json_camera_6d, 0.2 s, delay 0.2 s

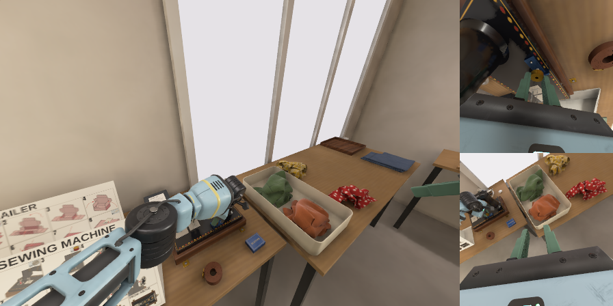R 415 78 321, -16 36 92, 97 -9 21, 30. L -63 294 673, -37 79 49, -21 44 -87, 23. Base. Camera 1463, 0 -89 -45
{"right": {"position": [0.415, 0.078, 0.321], "rotation": [-0.159, -0.930, 0.331, 0.974, -0.093, 0.206], "gripper": 0.030}, "left": {"position": [-0.063, 0.294, 0.673], "rotation": [0.902, 0.432, -0.004, -0.214, 0.439, -0.872], "gripper": 0.023}, "base": [0.000, 0.000, 0.000]}

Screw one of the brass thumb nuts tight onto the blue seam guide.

{"right": {"position": [0.415, 0.078, 0.320], "rotation": [-0.159, -0.930, 0.331, 0.974, -0.093, 0.207], "gripper": 0.030}, "left": {"position": [-0.064, 0.300, 0.676], "rotation": [0.801, 0.551, -0.235, -0.496, 0.389, -0.776], "gripper": 0.018}, "base": [0.000, 0.000, 0.000]}
